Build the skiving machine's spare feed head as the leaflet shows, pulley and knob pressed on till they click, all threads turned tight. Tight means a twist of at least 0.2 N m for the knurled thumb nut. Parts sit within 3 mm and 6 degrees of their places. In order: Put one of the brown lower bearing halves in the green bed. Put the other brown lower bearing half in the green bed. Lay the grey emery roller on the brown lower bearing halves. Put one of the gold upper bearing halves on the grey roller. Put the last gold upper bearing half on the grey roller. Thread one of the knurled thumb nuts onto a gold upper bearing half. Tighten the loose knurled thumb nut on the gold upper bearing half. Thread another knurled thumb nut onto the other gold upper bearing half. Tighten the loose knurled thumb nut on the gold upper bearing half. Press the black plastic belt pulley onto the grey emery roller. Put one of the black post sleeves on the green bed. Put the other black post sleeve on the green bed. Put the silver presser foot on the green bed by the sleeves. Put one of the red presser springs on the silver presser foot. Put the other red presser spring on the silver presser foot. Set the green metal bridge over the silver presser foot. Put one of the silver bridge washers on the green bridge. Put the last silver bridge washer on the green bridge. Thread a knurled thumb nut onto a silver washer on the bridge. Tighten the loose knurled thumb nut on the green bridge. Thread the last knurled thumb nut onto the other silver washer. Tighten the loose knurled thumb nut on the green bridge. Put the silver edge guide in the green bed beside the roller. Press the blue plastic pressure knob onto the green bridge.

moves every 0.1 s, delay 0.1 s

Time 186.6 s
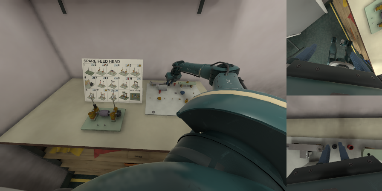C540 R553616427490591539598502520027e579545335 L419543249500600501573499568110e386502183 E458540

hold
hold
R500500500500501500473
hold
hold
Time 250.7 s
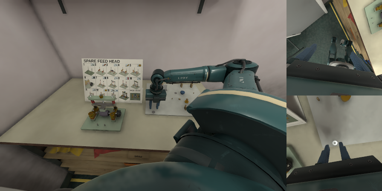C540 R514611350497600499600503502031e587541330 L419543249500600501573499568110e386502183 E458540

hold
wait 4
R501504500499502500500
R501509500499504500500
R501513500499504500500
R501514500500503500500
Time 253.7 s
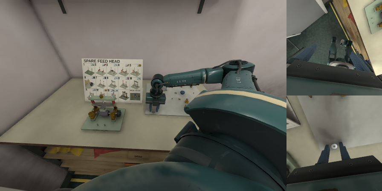C540 R515617350497600498600503496031e586541330 L419543249500600501573499568110e386502183 E458540

R500488500501496500500
R499487500500496500500
R499489500500497500500
R499492501
R499496500500499500500
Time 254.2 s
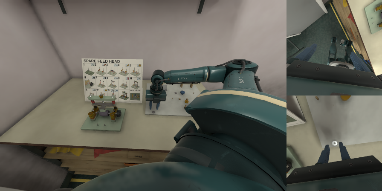C540 R515611350497600499600503502031e587541330 L419543249500600501573499568110e386502183 E458540

hold
R500500500
hold
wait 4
R500505499500503500500
R500510499500506500500
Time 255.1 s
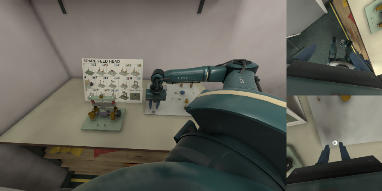C540 R514611350497600499600503500031e587541330 L419543249500600501573499568110e386502183 E458540

R501513499500506501500
R501515499500505501500
R501512500
R500506500e497498503
R500503500
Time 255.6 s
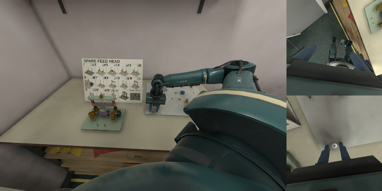C540 R515618349496600498600503493031e586542330 L419543249500600501573499568110e386502183 E458540

R499501500500500500500
hold
hold
R501499500500500500469
hold
R500500500
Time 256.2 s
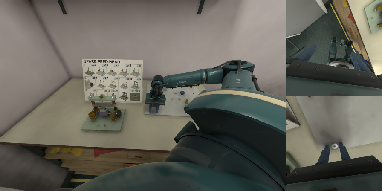C540 R515618349496600498600503493026e586542330 L419544249500600501573499568110e386502183 E458540

hold
hold
hold
hold
hold
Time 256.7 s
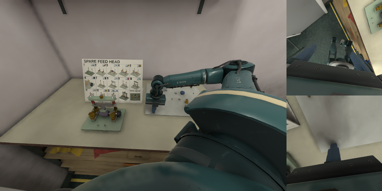C540 R515619349496600498600503493000e586542330 L419544249500600501573499568110e386502183 E458540

R500500500500500500531
hold
hold
hold
hold
hold
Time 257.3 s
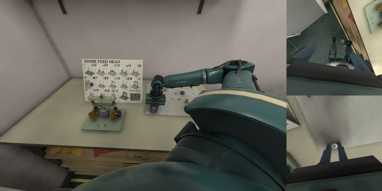C540 R515619349496600498600503493030e586542330 L419544249500600501573499568110e386502183 E458540

R500497500500499500500
R500491500500497500500
R500487501500496500500
R499486501500495500500
R499488501500495500500
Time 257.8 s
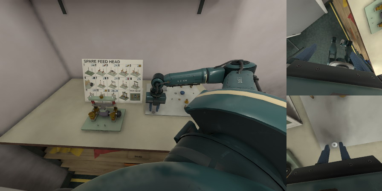C540 R515614350497600498600503498031e587541330 L419544249500600501573499568110e386502183 E458540

R499492501
R500496501500499500500
R500498500
hold
hold
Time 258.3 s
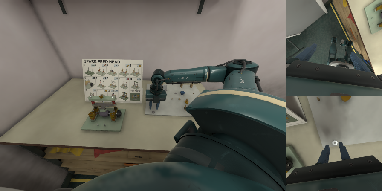C540 R514611350497600498600503502031e587541329 L419544249500600501573499568110e386502183 E458540

hold
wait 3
R500506499500503500500
R501511499500505500500
R501514499500506500500
R500514500500505500500
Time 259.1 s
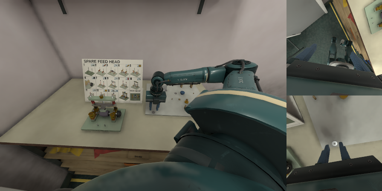C540 R515615350497600498600503495031e587541330 L419544249500600501573499568110e386502183 E458540

R500511500
R500507500
hold
R500501500
R500500500500500500469
